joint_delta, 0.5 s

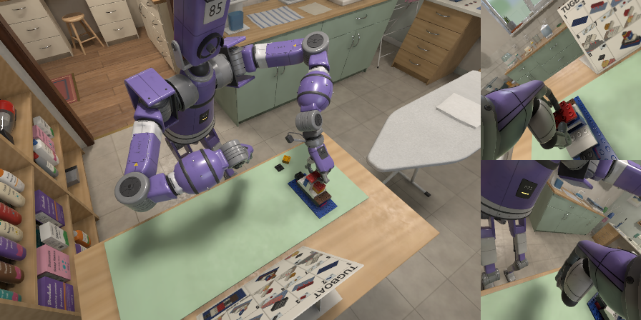R joints 98 49 -76 123 109 -72 -48, 331 -59 1002, 0 0 -100, -46 89 0, 0, tips 22 44 81, 17 48 125, 6 43 74, -10 40 66. L joints 133 37 -123 105 61 -47 71, 562 105 983, 0 0 -100, -98 21 0, 16, tips 18 -25 107, 18 -67 108, 6 -45 63, -10 -43 56. Torso joints 452. Base. Camera 733 -429 1729, -45 42 -79, 71 71 -3

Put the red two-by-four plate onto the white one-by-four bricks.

Rt500501500i500501501m500500500r500501501 L497499500499496501502485t501490496i502511496r500500500 B500500500
